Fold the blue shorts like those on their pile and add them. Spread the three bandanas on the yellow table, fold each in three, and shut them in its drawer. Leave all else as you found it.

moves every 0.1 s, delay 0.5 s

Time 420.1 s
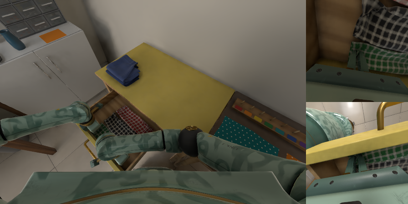C558 R462661271500600500426500567009e533595273 L424661304500600500574500432008e377570262 E500558

R502500498 L498500501
R502500499500500500504 L498500501500500500505
R502500498 L498500502
R502500498500500500504 L498500502500500500504
R502500498
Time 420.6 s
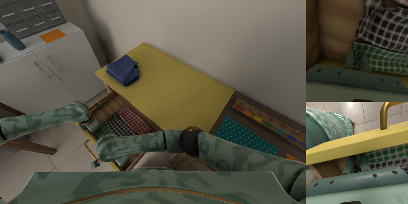C558 R463661270500600500426500567023e534596273 L423661306500600500574500433022e377570262 E500558

R502500498500500500505 L499500501501500500505
R502500498 L498500502
R502499499 L498499501
R502494499 L499493501
R501488500 L500487501
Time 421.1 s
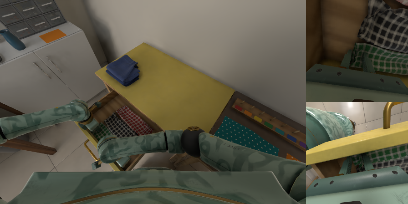C558 R464661269500600500426500567031e535596273 L422661306500600499574500433031e377570263 E500558

R501484500 L501484501
R501484500 L501485500
R500485500 L501485500
R500486500 L501485500
R500491500 L500490500
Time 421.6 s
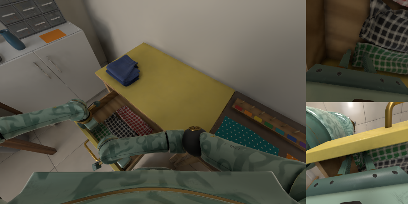C558 R465659268500600500426500567036e537597273 L422659307500600500574500433036e377569262 E500558

hold
hold
hold
R496501503500500500490 L505502496500500500490
R492503507500500500480 L509503492500500500480
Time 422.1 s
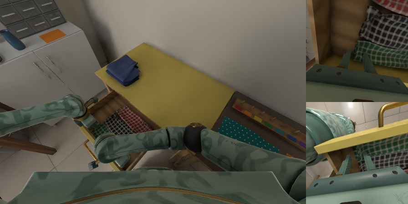C558 R465652268500600500426500567036e537595275 L422652307500600501574500433036e375565262 E500558

R491503509 L510504491
R491503508 L509503492
R494502505e492490508 L506501495
Re495483517 L502500498
R500499500e495479521
R500499500500500500492e494480518 L501500499500500500492
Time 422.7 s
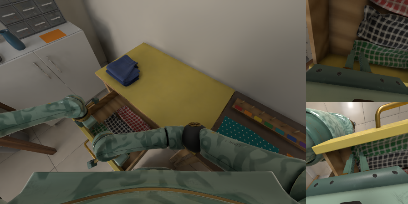C558 R463652270500600500426500567016e535594275 L424652306500600500574500433016e375566262 E500558

R497501503e493486510 L504501496
R493503506 L507503493
R493505505 L507506493
R496507503 L504508496
R498508502 L503508498
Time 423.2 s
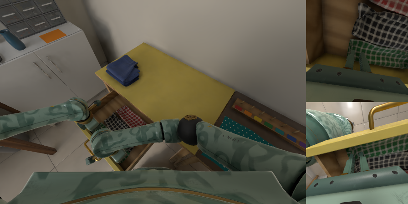C558 R460653272500600500426500567016e532588281 L426653304500600500574500433016e375567262 E500558

R498509502 L502508498
R498509502 L502509498
R498508501 L502509498
R502505499 L499505501
R506502495 L495502504
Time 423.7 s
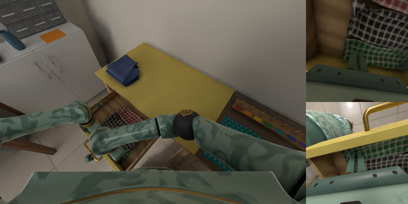C558 R458656275500600500426500567006e528585282 L429656301500600500574500433006e376569262 E500558

R508501493 L493500507
R508501493 L492500507
R507500493 L492500507
R507500493 L493500506
R507500494 L494500505
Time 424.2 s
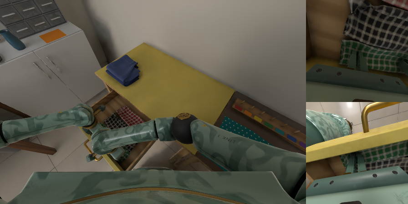C558 R457660275500600500426500567006e527586280 L429660301500600500574500433006e378571262 E500558

R506501495 L494500505
R506501495 L495500504
R505500495 L495500504
R505500495 L495499504
R505500495 L495499504500500500497
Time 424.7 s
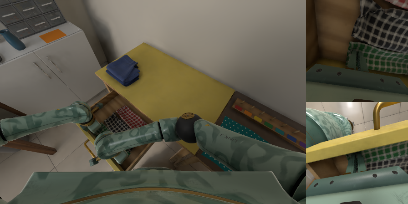C558 R461660272500600500426500567006e531587281 L425660304500600500574500433006e377570262 E500558

L497500503
R502499499 L499499502500500500508
R501492500 L500492501
R501484500 L501484501
R502480500 L501480501
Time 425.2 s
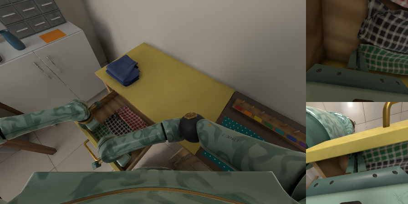C558 R464661269500600500426500567006e534588281 L422661307500600500574500433006e377570262 E500558

R502480500 L500480501
R502480500 L501480501
R501481500 L501480501
R501487500 L500487500
hold
